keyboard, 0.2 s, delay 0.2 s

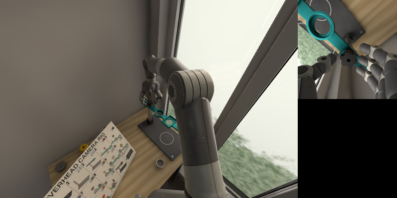R 11 572 644, 0 100 0, -100 0 10, 50, tips 0 -38 176, 30 35 178, 0 35 178, -30 35 178. Base. Camera 832, 0 65 76, 100 0 0

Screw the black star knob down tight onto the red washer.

> a1
